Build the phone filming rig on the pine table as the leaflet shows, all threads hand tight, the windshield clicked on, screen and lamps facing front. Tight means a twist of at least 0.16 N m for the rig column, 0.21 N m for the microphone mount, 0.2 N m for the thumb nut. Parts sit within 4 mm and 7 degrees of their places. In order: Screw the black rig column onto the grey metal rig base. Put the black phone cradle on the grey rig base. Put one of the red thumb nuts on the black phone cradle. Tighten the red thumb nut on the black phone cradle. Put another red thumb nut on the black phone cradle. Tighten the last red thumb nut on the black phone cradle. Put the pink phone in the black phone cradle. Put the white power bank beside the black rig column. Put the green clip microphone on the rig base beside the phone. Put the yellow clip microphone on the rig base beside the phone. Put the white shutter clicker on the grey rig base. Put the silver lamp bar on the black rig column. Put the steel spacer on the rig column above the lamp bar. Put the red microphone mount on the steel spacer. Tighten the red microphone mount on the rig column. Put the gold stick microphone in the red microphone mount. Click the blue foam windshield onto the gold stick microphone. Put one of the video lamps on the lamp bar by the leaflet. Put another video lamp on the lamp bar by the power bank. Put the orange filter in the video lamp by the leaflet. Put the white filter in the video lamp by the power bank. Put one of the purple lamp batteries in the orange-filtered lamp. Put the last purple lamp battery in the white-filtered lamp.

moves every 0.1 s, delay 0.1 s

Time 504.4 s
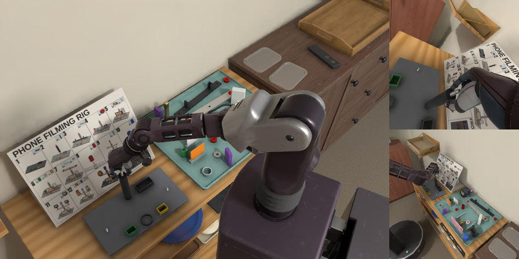C549 R440758424501600499401501484012t512522605i515556606m506538559r492535552l482534547e526697423

Rt502496500i498503500
Rt501496500i499504500
Rt497497500i504503500
Rt490500500i510500500
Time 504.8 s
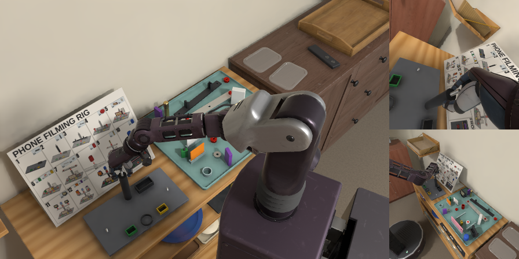C549 R440758424502600499401501484018t515519605i513560606m506538559r492535552l482534547e526697423

Rt485504500i514495500
Rt486507500i512493500
Rt494509499i506492499
Rt503511499i498489498
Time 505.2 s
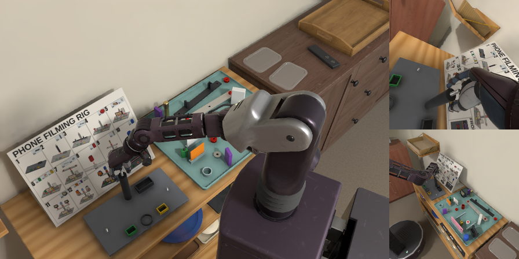C549 R440758424502600499401501484012t499522605i528555606m506538559r492535552l482534547e526697423

Rt509514499i493487497
Rt512508500i493489497
hold
Rt511507499i493490496
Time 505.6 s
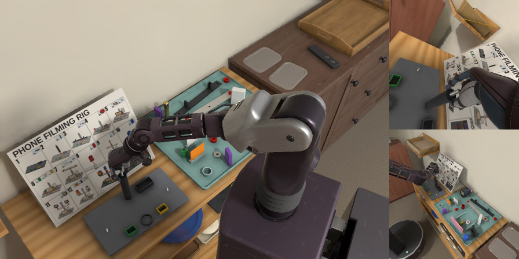C549 R440758424502600499401501484004t501528605i526551606m506538559r492535552l482534547e526697423

Rt511508498
Rt512509497i492489495
Rt512510496i492489495
Rt512511496i493488495
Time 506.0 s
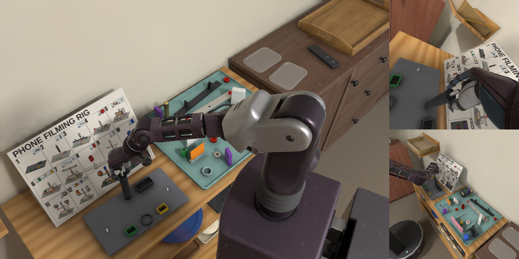C549 R440758424502600499401501484009t505524605i522554606m506538559r492535552l482534547e526697423

Rt511513496i495487495
Rt509514496i497486496
Rt504500500i496500500
Rt502498500i497502500
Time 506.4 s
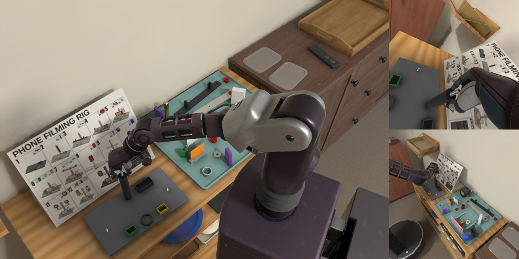C549 R440758424501600499401501484012t513522605i514556606m506538559r492535552l482534547e526697423

Rt501496500i498504500
Rt499497500i501503500
Rt493498500i508501500
Rt487502500i514497500
